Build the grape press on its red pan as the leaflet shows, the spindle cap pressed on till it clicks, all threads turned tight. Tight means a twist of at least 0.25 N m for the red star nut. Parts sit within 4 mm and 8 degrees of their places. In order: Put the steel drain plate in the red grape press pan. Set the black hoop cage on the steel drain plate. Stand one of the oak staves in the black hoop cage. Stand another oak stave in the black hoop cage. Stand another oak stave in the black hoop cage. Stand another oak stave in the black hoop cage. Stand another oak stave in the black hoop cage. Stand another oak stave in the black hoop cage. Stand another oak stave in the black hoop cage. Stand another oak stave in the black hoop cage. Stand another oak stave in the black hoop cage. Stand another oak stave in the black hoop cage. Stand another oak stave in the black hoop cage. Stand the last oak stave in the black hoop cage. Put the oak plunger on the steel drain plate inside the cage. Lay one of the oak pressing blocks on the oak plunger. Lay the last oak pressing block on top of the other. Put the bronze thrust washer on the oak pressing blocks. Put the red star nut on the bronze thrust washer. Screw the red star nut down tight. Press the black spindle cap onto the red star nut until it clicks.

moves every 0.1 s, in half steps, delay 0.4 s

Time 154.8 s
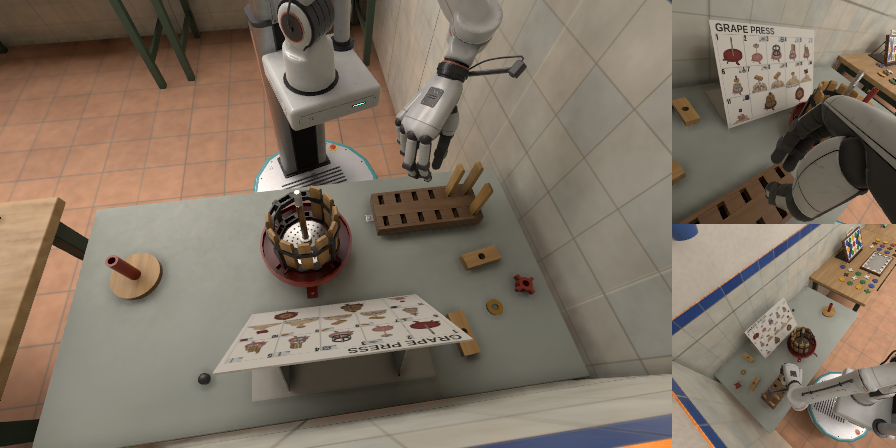C562 R558649370515596477421498439025t521543677i533589678m510590678r486558593l469556584e500530453

R557516527502534498500
R555516527502534498500
R551514524502532498500
R541514520502526498500
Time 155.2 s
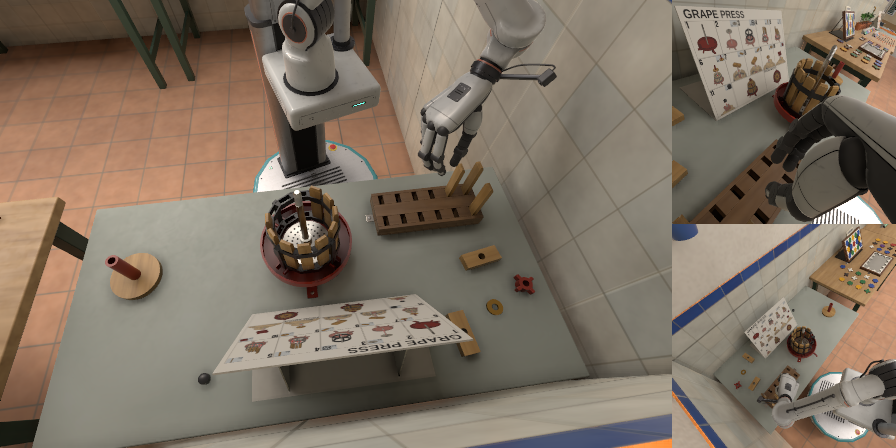C562 R570651376508596474407498462025t521543677i533589678m510590678r486558593l469556584e516536448

R524510511502514498500
R508506504502504498500
hold
hold
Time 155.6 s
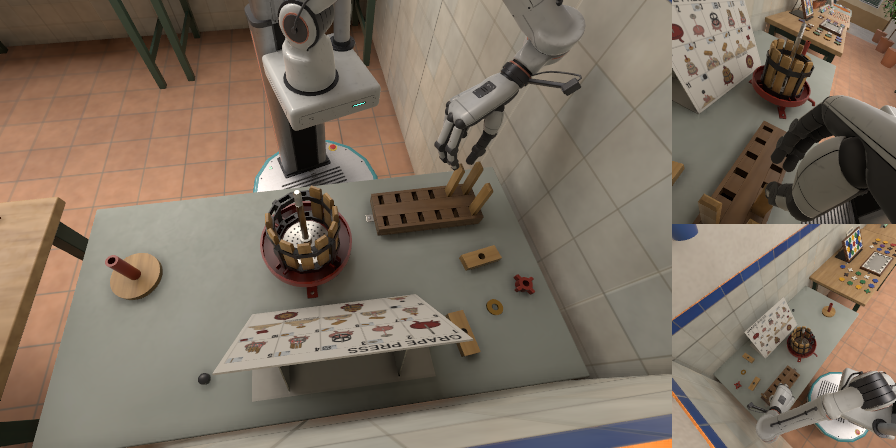C562 R581654381502596473401498485025t521543677i533589678m510590678r486557593l469556584e528544444

hold
hold
R496500500
hold
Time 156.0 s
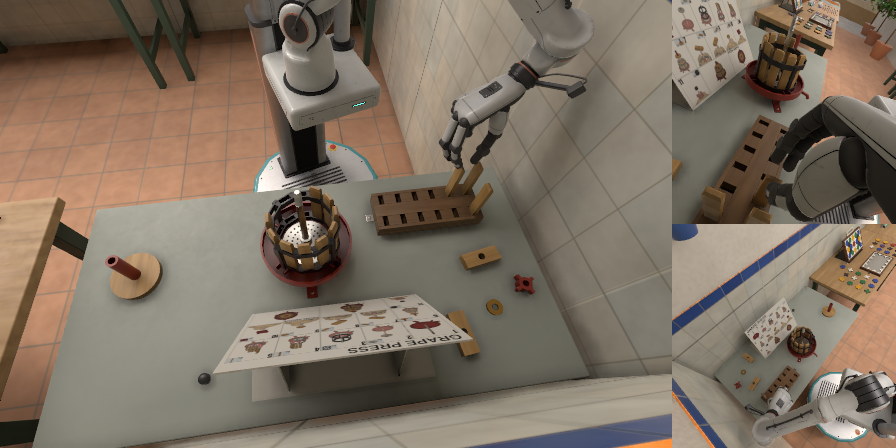C562 R582654382502596473401499487025t521543677i533589678m510590678r486557593l469556584e530545444

hold
hold
R496518498t500505500i500496500m499494500
R494536498502502498500
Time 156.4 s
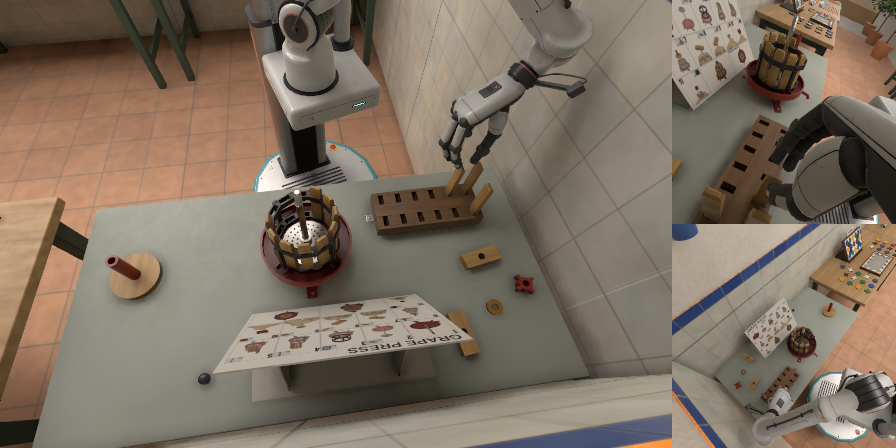C562 R581654382503596473401499487025t521543677i533589678m510590678r486557593l469556584e529545444

R496544500t500505500i500496500m500494499
R498536500t500504500i500496500m500494499
R498522500t500504500i500496500m500495500
Rt500504500i500496500m500496500
R498500500t500499500i500495500m500501500
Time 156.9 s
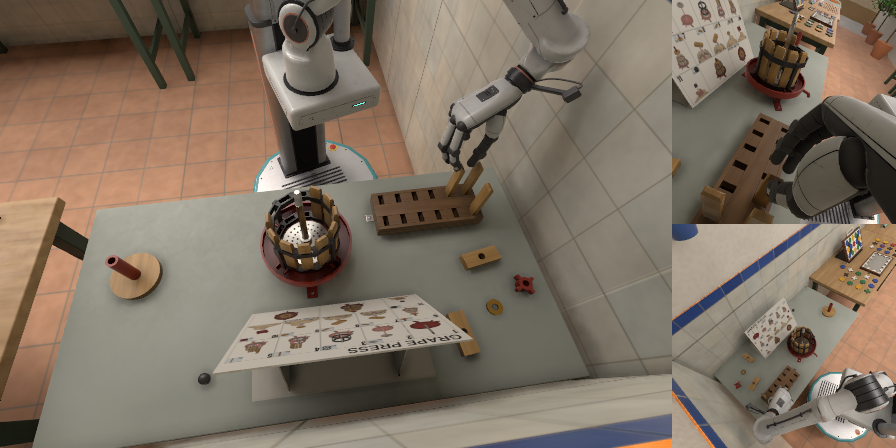C562 R581659381503597474401500488016t522548677i533586678m509584678r486557593l469556584e531547443

Rt500502499i500499500m500499499
Rt501512496i499497498m500494497r500500498l501500499
Rt502523493i498493497m499489496r500500496l501501496
R498498500t503528490i498488495m499487494r500500496
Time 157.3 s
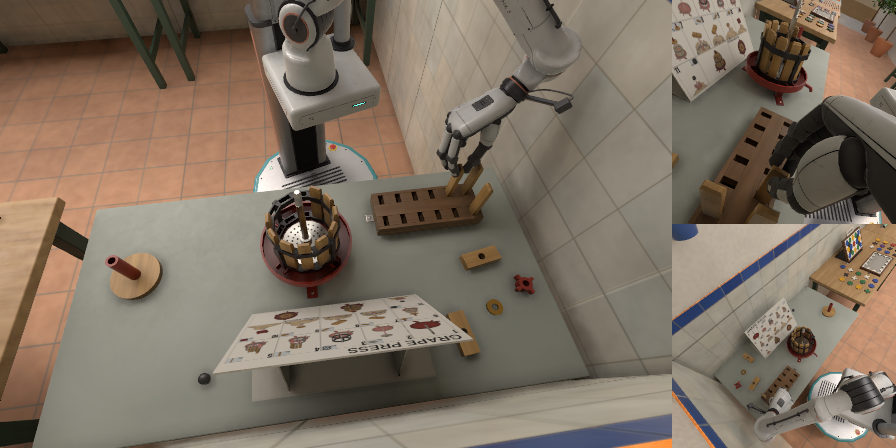C562 R581663381503597474401500488009t522550677i534582678m509580678r486557593l469556584e532548442

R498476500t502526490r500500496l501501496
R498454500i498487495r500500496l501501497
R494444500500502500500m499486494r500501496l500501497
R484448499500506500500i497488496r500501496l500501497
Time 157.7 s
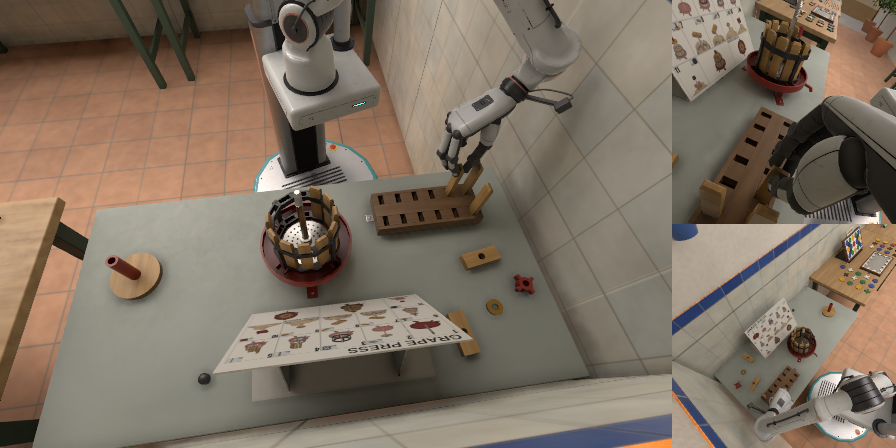C562 R581663381503597474401500488006t522553676i533581678m509579678r486558590l470556582e532547442

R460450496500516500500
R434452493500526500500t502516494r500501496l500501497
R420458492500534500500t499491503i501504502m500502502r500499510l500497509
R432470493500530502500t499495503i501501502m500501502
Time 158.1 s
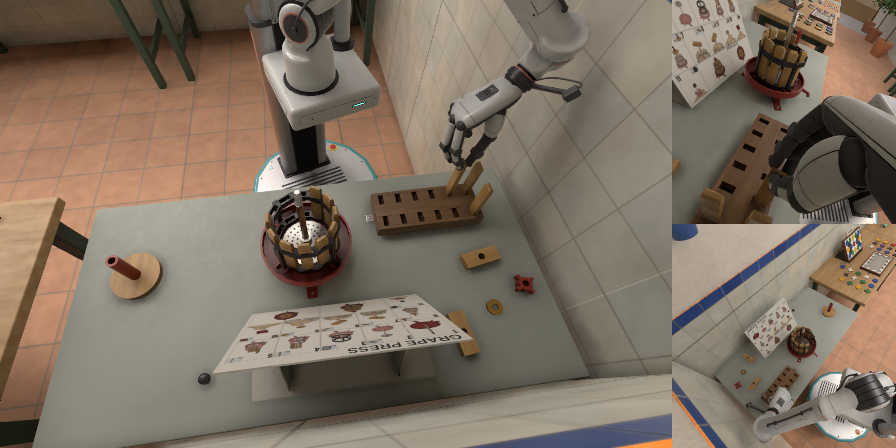C562 R580653381503597474401500489000t522562673i533575676m509573676r486558586l470558577e527544444

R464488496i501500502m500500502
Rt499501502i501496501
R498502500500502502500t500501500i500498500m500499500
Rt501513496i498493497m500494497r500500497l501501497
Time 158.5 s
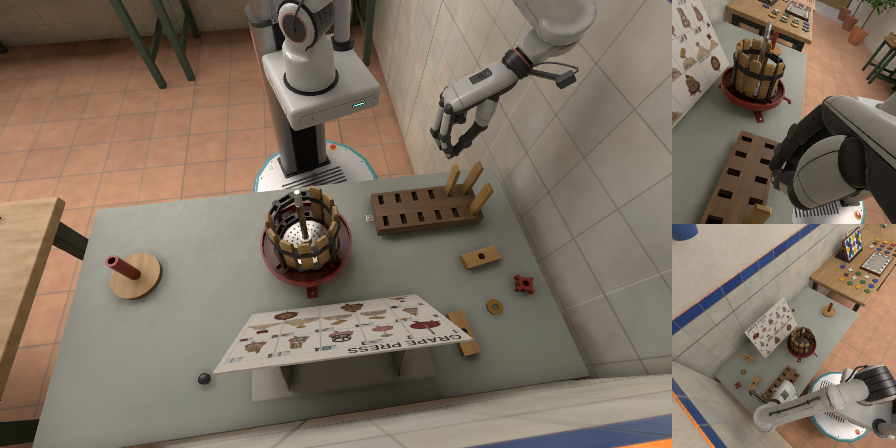C562 R566643380499597474400501508000t522560674i533577677m509573677r486557589l470556581e518538444

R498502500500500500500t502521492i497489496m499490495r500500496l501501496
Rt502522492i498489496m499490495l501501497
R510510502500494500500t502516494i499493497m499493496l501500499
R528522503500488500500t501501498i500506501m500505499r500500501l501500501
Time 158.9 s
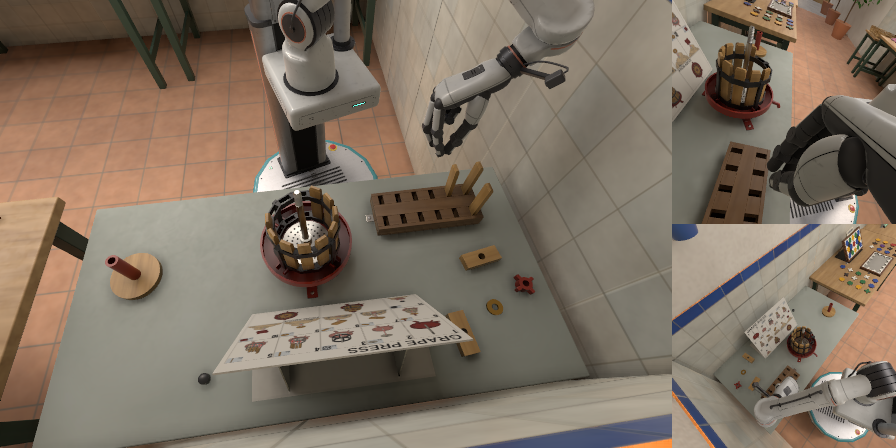C562 R564642380497597474401500512000t522558677i534575678m509573678r486557594l470555585e518538443

R548536506500480500500t500486500i502514501m500515501r500500503l500500503
R562548509498474500500t500481501i501515501m500515501
R562548509498474500500i500511500m500512501r499500502l500499502
R552540506500478500500
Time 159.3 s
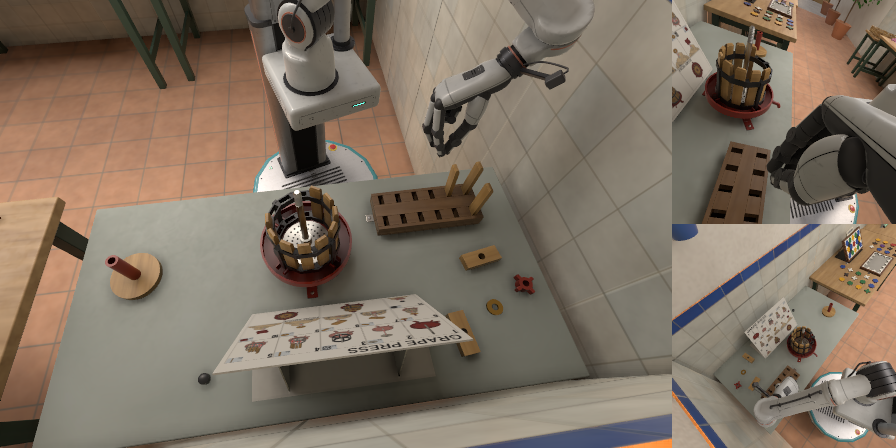C562 R565643380498597474400500509000t522561676i534573678m509572677r486557590l470556581e520539443

R534526504500484498500t500499501m500502500r500500501
hold
hold
hold
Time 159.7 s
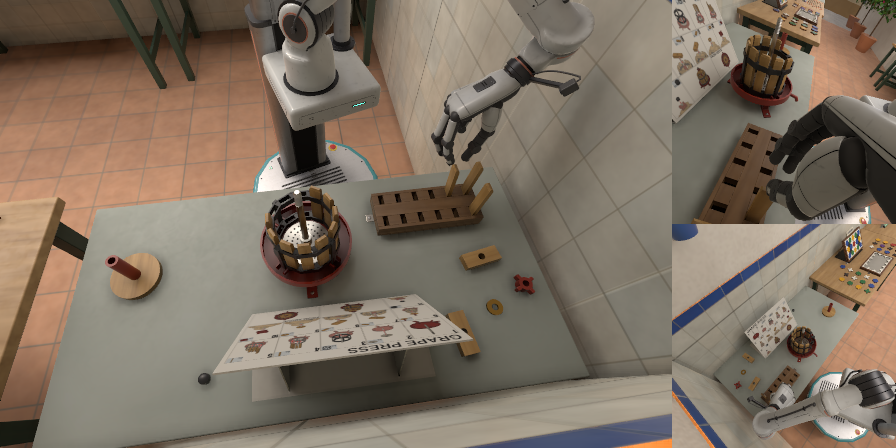C562 R578652381501596474400499492024t522544676i534589678m509589678r486557593l470555585e528545443

R498502500t500501500i500498500m500498500
R490512500
R482522499502500500500
R484528499
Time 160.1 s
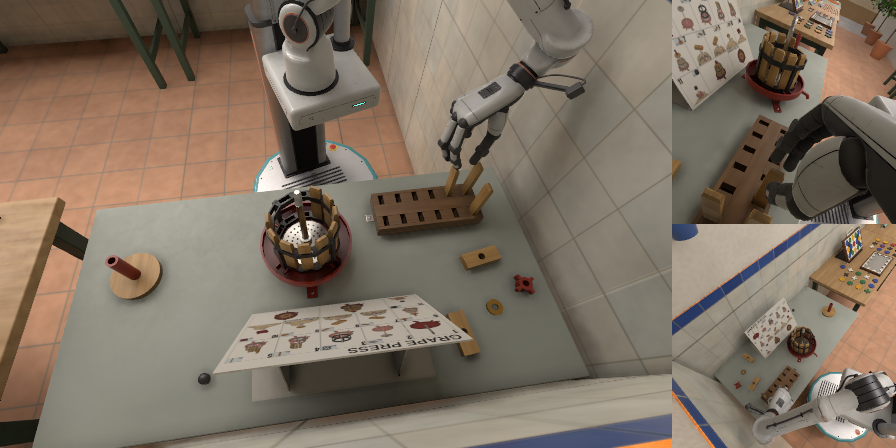C562 R581655382503596474401499487025t522543677i534590678m509590678r486557594l470555585e529545444

R494528500
R506520500
R514512503
hold
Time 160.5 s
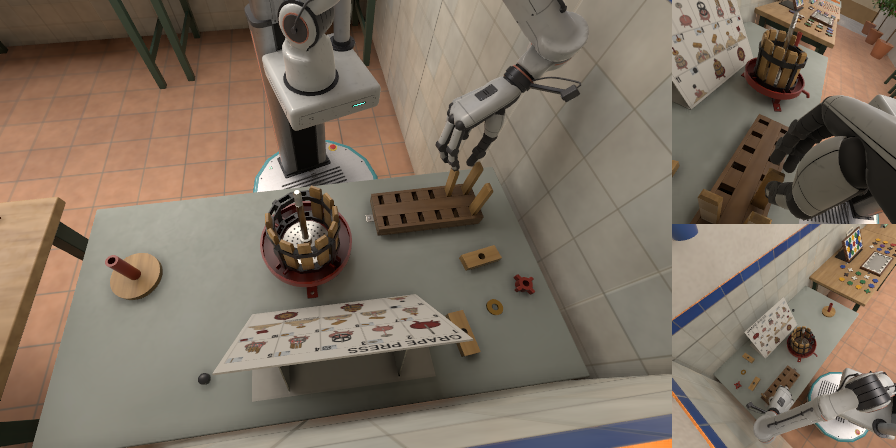C562 R579658382503597474401500487023t522544677i534588678m509588678r486557594l470555585e529545443

hold
hold
R500506500t499506500i500494500m500495500
R500512500
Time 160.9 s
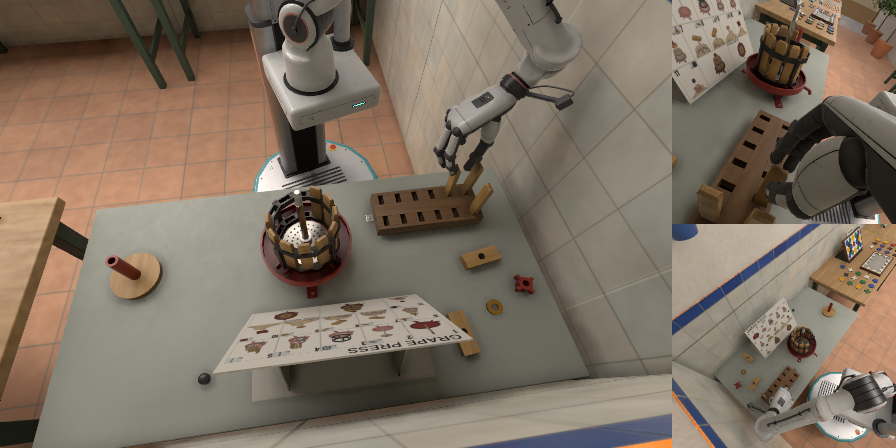C562 R581661382503597474401499487023t522544677i534588678m509588678r486557594l470555585e531547442

Rt500506500i500493500m500495500
Rt500506500i500493500m500495500
Rt500506500i500493500m500495500
R498502500t500503499i499497499m500499499
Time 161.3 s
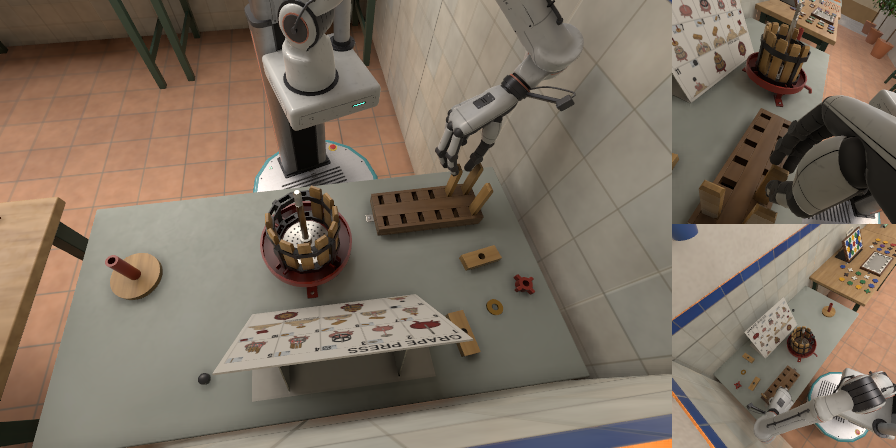C562 R581662382503597474401499487014t521549677i534584679m509584678r486557594l470555585e532548442

Rt501513495i498494497m500496497r500500498l500501498
Rt503523491i497490495m499491495r500500496l501500496
Rt504529488i497486494m499487494r500500496l501500496
Rt504528489r500500496l501501496
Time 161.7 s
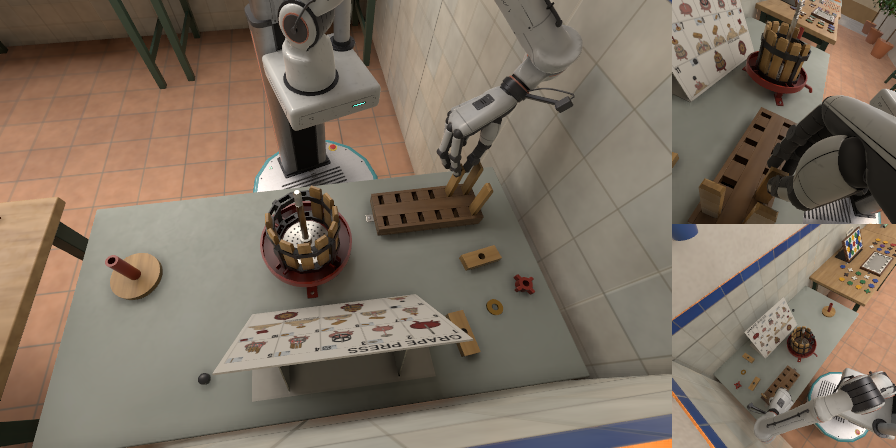C562 R581662382503597474401500487008t521550678i534579679m509581679r486557594l470555585e532548442

Rr500500496l501501496
Rr500500496
Rr500501496l500501497
R500500502r499501496l500501497
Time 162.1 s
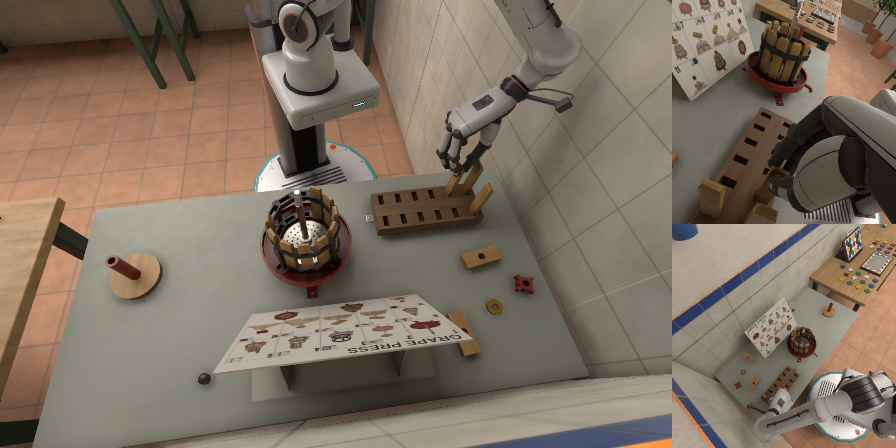C562 R581663382503597474401500487005t521553676i534579678m509581677r486557589l470556580e532548442

hold
Rr499501497l500501497
hold
R500502500500500498500
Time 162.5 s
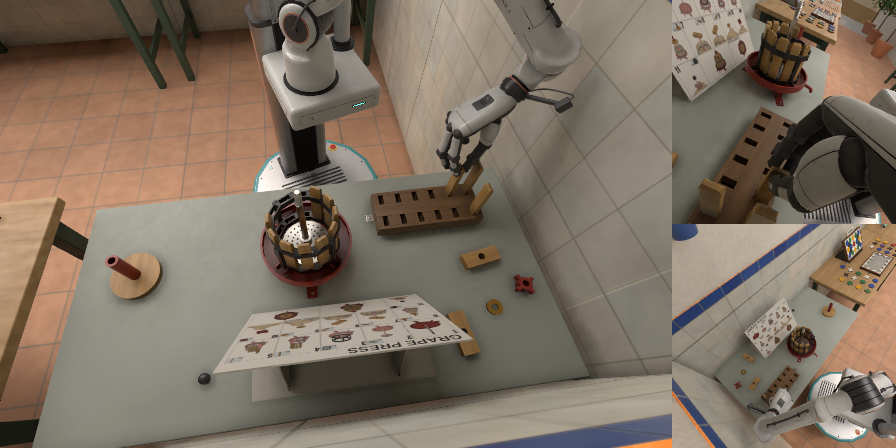C562 R581663382503597474401499487005t521553676i534579678m509581677r486557584l470557576e532548442

R500488500r500502498l500501499
R498462500
R494444498500498500500
R488442495500494500500t504527490r500502499
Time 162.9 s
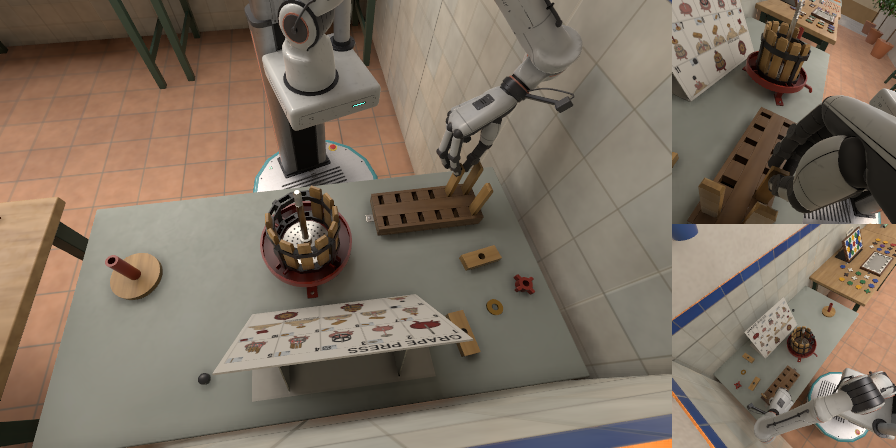C562 R581663382503597474401500487005t521553676i534579678m509581677r486558581l469558573e532548442

R469446489500486500500
R441446477500476500500
R421448468500468500500
R413452466500464500500
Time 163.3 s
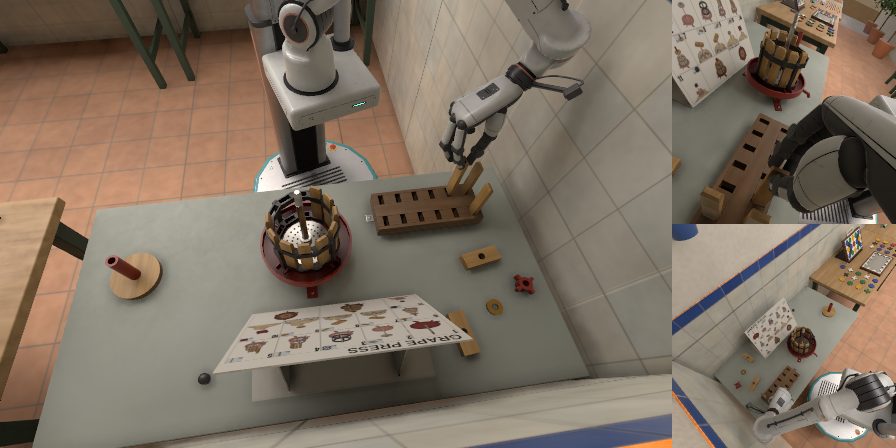C562 R580652381504597475401500485005t521553676i534579678m509581677r486560580l469559572e527543444

R410456464498464500500
R410458464498464502500
R410460464498464502500
R410460464498464502500
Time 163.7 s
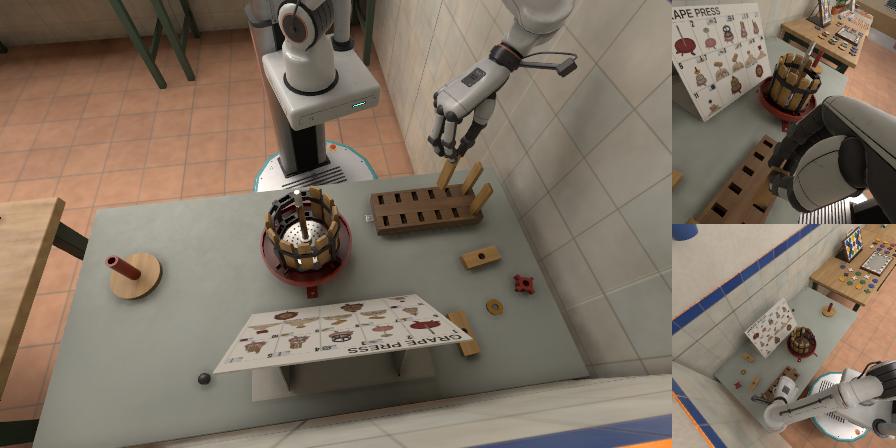C562 R566641376510597477407501463005t521553676i534579678m509581677r486561579l469559572e508533450

R410460464498462502500
R412460464498462502500
R412458464498464500500
R410458464498464500500
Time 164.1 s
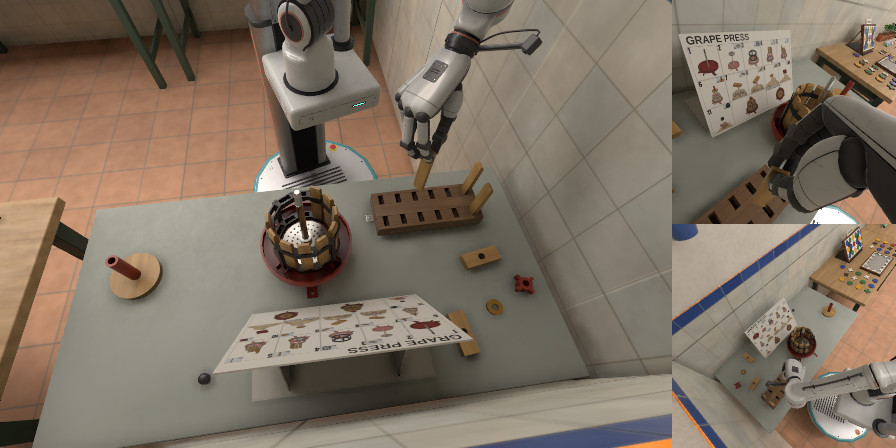C562 R547632368517597480421501439005t521553676i534579678m509581677r486561579l469559572e485527461

R415460466498466502500
R421464470498468502500
R427468475498470500500
R433470479498474500500
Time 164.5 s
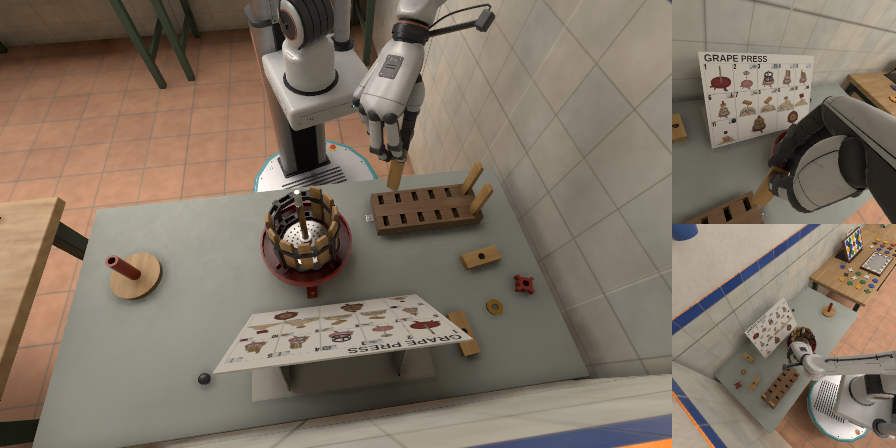C562 R528623361522597486442501418005t521553676i534579678m509581677r486561579l469559572e470528477

R439472481496476500500
R443474483496478502500
R443478487498478502500
R442478489498478502500
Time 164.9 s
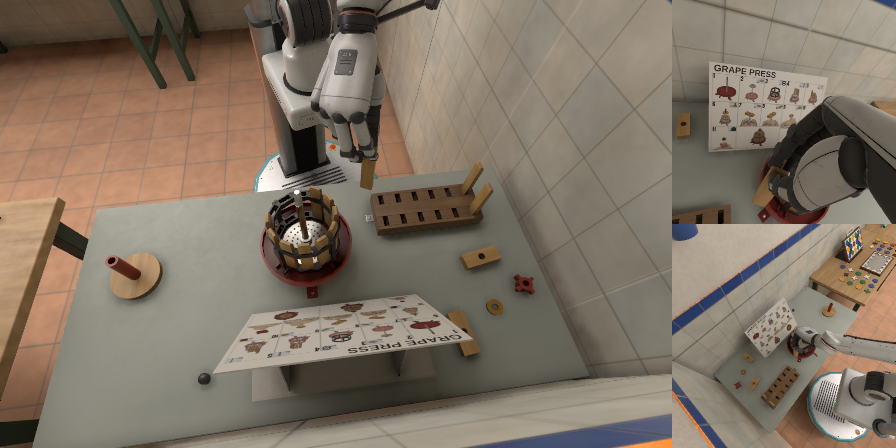C562 R512616356525597492463502407005t521553676i534579678m509581677r486561579l469559572e471530488

R442476491498478500500
R440476497500476500500
R438476501500474502500
R436478505500474502500
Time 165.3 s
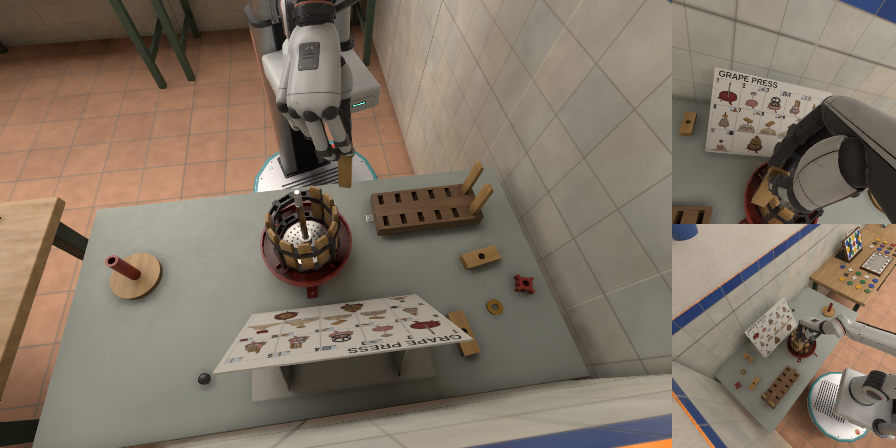C562 R500610353525597495480500402005t521553676i534579678m509581677r486561579l469559572e477530491

R435490511498472500500
R439510513500474500500
R455534512500482502500
R478550507500490502500
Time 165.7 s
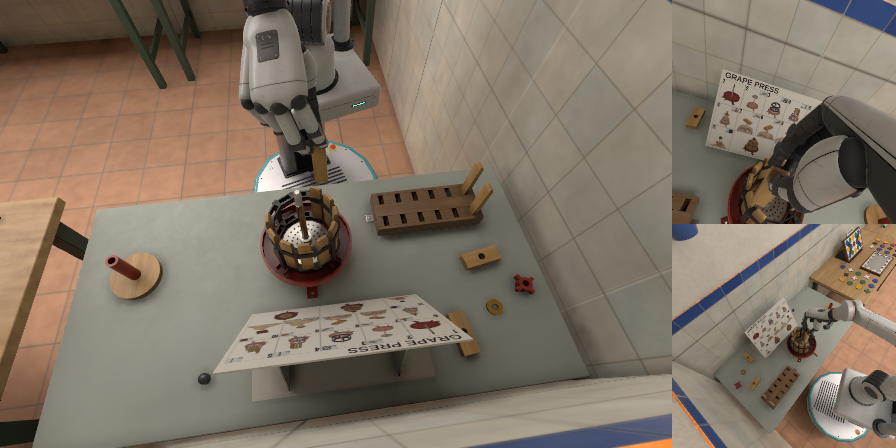C562 R486605354526597500498500400005t521553676i534579678m509581677r486561579l469559572e483529488

R494538504
R498516500
R500504500502500500500
hold
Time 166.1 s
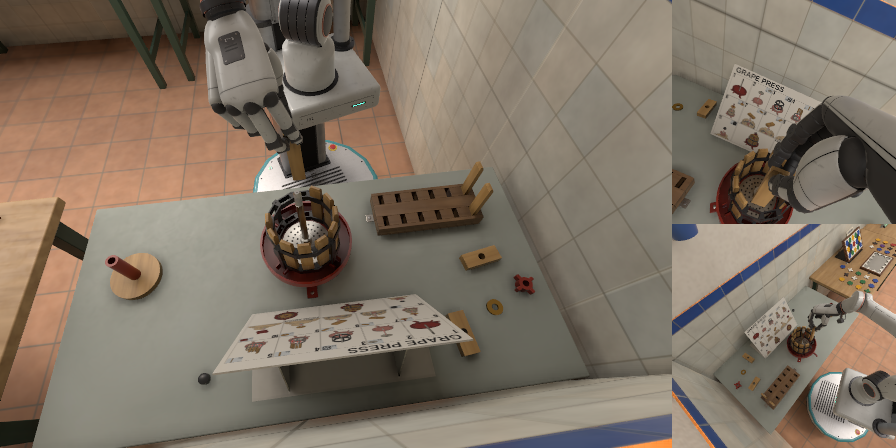C562 R477610356526597502512499401005t521553676i534579678m509581677r486561579l469559572e485528482

hold
R500524508496506502500
R499546512494510504500
R502554510494508504500
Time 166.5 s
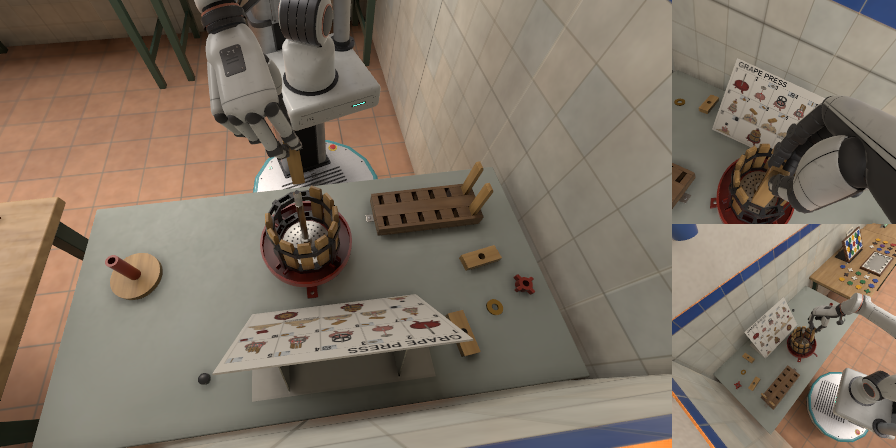C562 R477612356526597504513500401005t521553676i534579678m509581677r486561579l469559572e485528481

R502552504
R500550502
R498552500
R498566500
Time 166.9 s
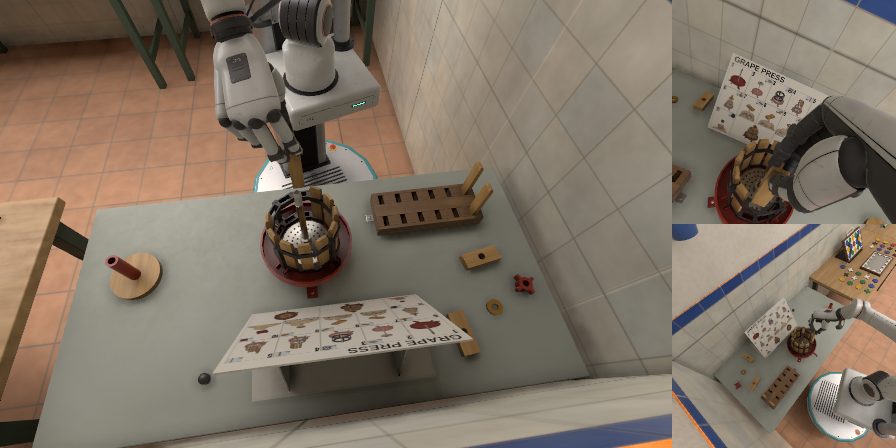C562 R477619358524597499508497400005t521553676i534579678m509581677r486561579l469559572e485529484

R500584500
R500590500
R500586502
R500570502500502500500
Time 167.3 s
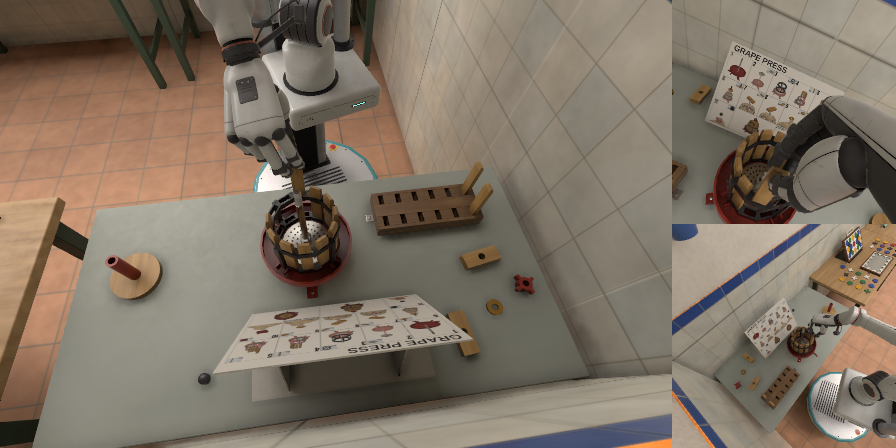C562 R477631358524597499508497400005t521553676i534579678m509581677r486561579l469559572e484528479

R498554502
R498530502
R500512502
hold
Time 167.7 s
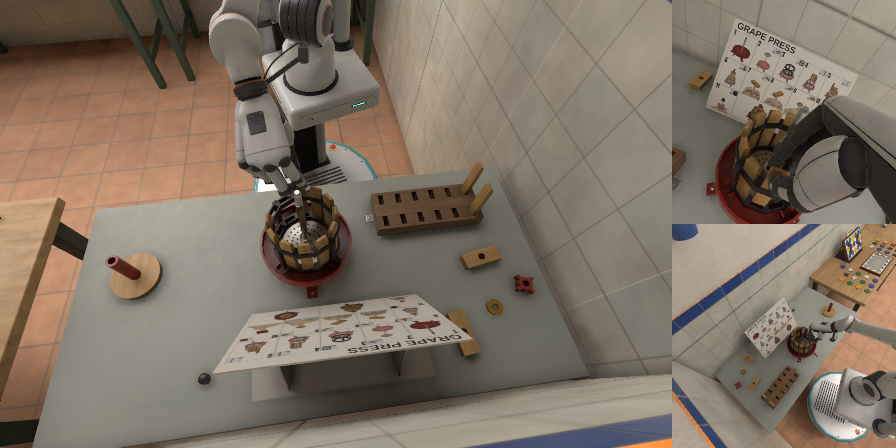C562 R477649358524597499508497400005t521553676i534579678m509581677r486561579l469559572e480526468

hold
Rt502514495i498493497m500493497
R502506502t501500500i500499500m500499500
Rt500499500i500501500m500501500
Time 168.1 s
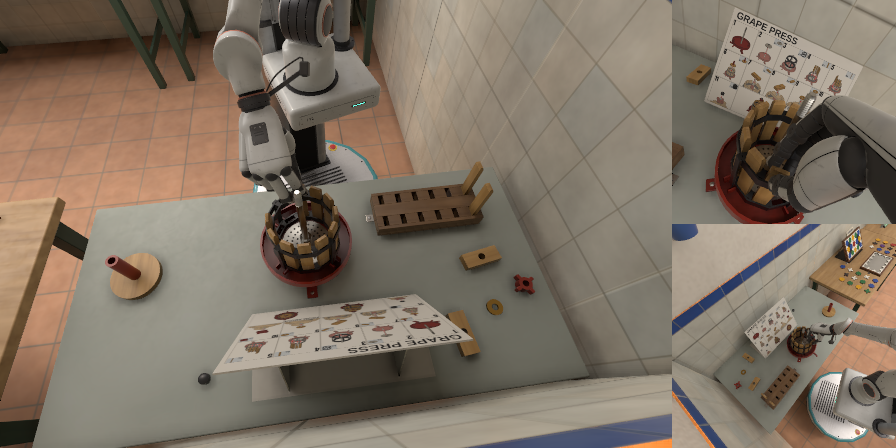C562 R477652357524597499507497400006t521553676i534579678m509581678r486561579l469559572e479526466

Rt500499500i500502500m500502500
Rt500498500i500502500m500502500
Rt500498500i500502500m500502500
Rt500492500i500509500m500508500r500498505l501498504
Rt500493500i499508500l500498504
R498490500i499505500m500504500r500497509l501497508
